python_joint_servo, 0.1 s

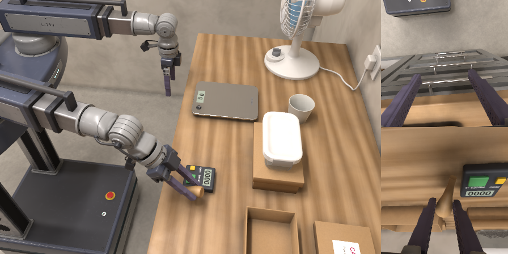R joints 13 30 43 7 -51 -6, 662 -289 962, 64 -5 -77, 14 99 5, 28. L joints 0 10 56 0 -90 0, 516 170 907, 0 0 -100, 0 100 0, 80. Torso joints 656. Camera 722 -734 1690, -10 67 -74, 99 14 0
right.servo_j([0.226, 0.030, 0.043, 0.115, -0.886, -0.110])
right.gripper.move(0.028)
left.servo_j([-0.001, 0.010, 0.056, -0.001, -1.572, 0.001])
left.gripper.move(0.080)
torso.move(0.656)

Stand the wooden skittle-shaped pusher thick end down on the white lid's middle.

right.servo_j([0.217, 0.021, 0.034, 0.143, -0.764, -0.006])
right.gripper.move(0.026)
